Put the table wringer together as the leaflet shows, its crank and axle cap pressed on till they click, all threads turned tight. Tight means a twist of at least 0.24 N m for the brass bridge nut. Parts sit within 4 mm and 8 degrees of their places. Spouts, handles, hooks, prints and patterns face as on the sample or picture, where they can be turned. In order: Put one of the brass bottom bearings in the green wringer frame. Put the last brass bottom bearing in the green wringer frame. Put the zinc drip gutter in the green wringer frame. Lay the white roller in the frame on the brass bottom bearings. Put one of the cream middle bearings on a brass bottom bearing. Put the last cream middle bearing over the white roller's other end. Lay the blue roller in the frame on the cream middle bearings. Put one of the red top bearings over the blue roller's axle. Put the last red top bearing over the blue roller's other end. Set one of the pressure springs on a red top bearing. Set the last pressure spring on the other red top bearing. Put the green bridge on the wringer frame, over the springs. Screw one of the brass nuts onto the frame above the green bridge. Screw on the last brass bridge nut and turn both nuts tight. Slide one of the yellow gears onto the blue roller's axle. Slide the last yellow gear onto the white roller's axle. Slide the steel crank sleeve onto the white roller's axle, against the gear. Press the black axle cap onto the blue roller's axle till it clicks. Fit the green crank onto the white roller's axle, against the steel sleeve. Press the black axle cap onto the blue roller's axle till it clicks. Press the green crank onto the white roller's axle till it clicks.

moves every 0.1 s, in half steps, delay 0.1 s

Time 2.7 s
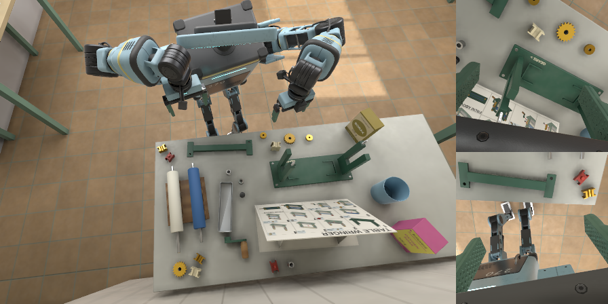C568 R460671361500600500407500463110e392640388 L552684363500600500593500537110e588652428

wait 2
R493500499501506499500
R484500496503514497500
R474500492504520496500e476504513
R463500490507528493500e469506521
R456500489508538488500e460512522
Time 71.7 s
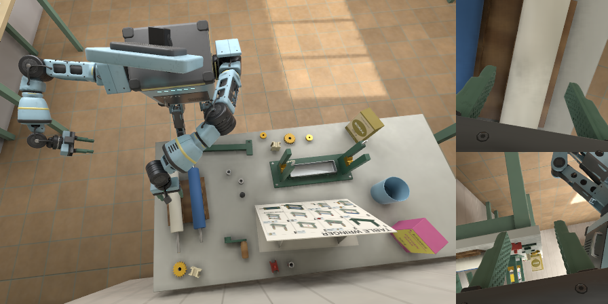C568 R322759365575565514482500598049e289686424 L431755296505597475401500483077e486685358

L502550486
L502538489
L501526493
L500514497
hold
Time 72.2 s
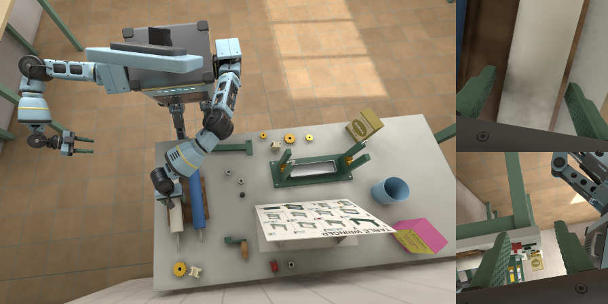C568 R322759365575565514482500598049e289686424 L431764294505597475401500483077e484692357

hold
L501500501500500500460
L501500499500500500460
L501500499500500500460
L500500500500500500460
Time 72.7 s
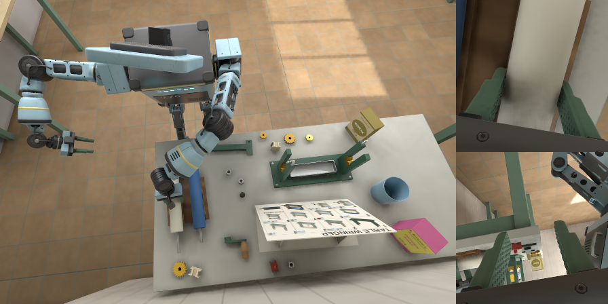C568 R322759365575565514482500598049e289686424 L431764294505597474401500483055e485692357

L499500501500500500490
L500500500500500500490
L500500500500500500490
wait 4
R500476500 L500478500501508499500
R500454500 L500452503504518498500
R500450500 L507422513507536498500
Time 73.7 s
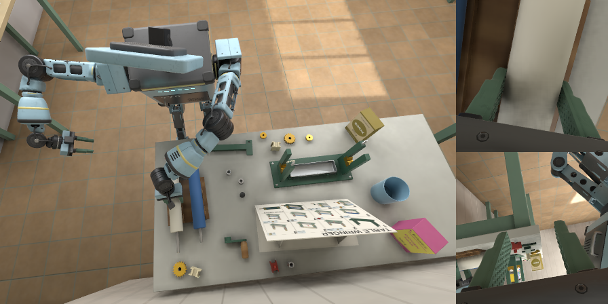C568 R321756365575565514482500598049e290684426 L431762294505597475401502488054e485690357

R500462503 L516404526508554497500
R501480501 L521398533510562495500
R501494501 L524400536510566495500
L525406540508566497500
L530408544508566500500
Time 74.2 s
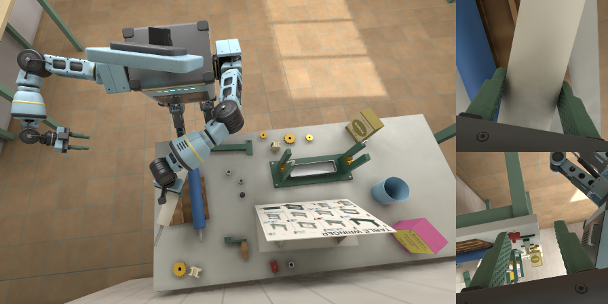C568 R322749365575565514482500598049e290682427 L436738302497599484409504541054e499677359

L533412550507564501500
L537416554506564503500e563464524
L541422561504566504500e567470525
L544428567504566504500e569478526
L549434571503566506500e572484529
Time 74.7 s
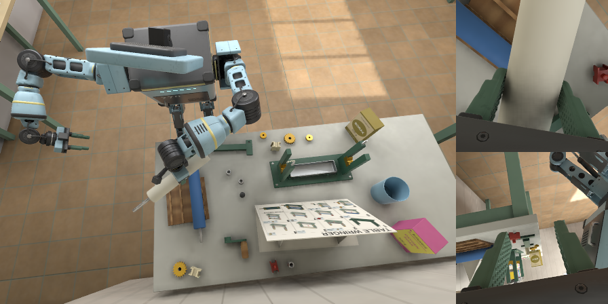C568 R322749365575564514482500598049e290682427 L446717316488599494449499586054e517669365

L552442573502566507500e573492530
L552446576500566508500e573496533
L552454576499566510500
L549472574500562511500
L544490567500558511500
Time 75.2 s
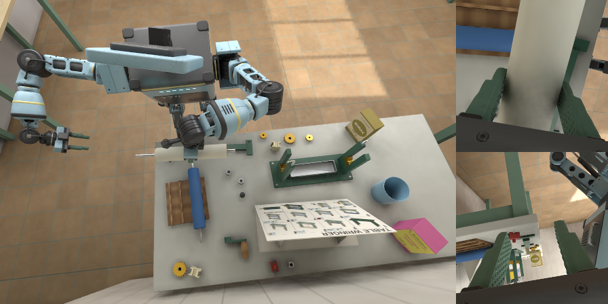C568 R322749365575565513482500598049e290682427 L460703336480598504510498599054e537670373

L535488550499546510500
L524482533499532507500
L510484518499516504500
hold
hold
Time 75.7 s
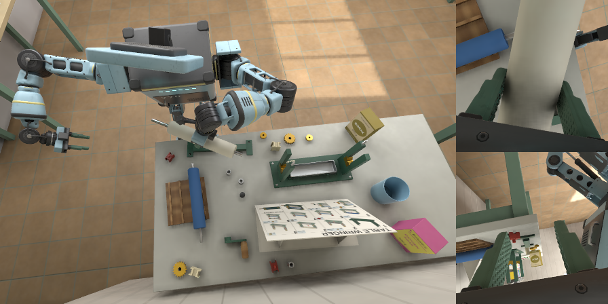C568 R322749365575565514482500598049e290682427 L467701345476597510540501592054e544673376

hold
hold
B503504506
B507511515
B512519526
B516526535
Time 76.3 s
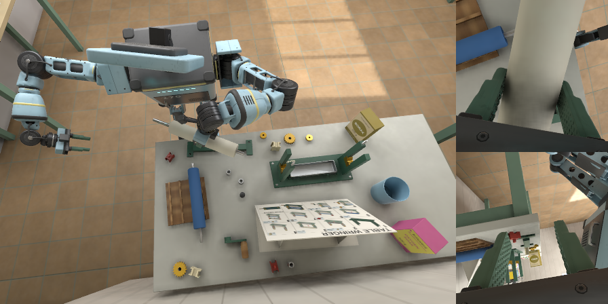C568 R326750361575564516479500598049e296682419 L472701345476597509537501593054e551673379

B518531542
B519532544
B519532544
B518530542
B516526536
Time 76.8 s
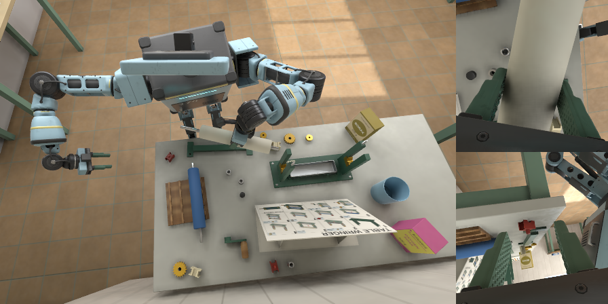C568 R360749337571565528464500593049e320682390 L507701345475597505522501598054e579673392

B512520528
R496500502 B508513518
B504506508
B505505508
B512511519
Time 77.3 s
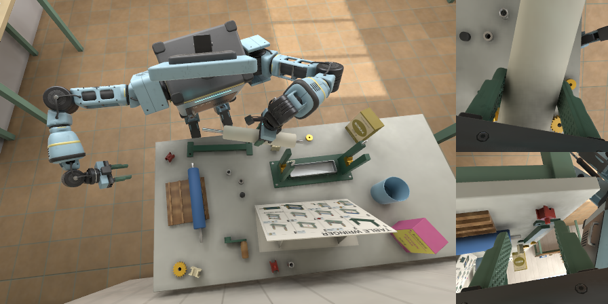C568 R378749328569565533457500590049e332682379 L523701347474597503514501599054e590673398

B520520533
B527527544
B531531551
B532532551
B529530548
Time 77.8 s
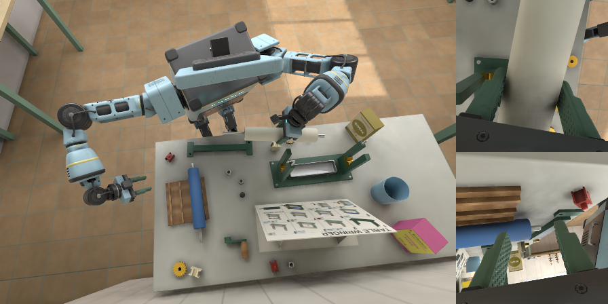C568 R412749310563565543444500583049e361682351 L553701350474597500500500600054e613673412

B524524539
B517517528
B508508514
hold
hold
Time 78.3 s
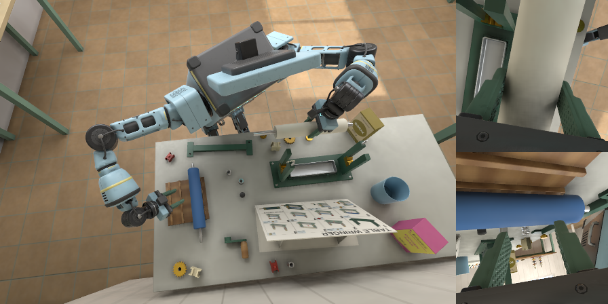C568 R439749300558565550435500576049e380682338 L575701356474596497489500599054e625673421

hold
hold
hold
hold
hold
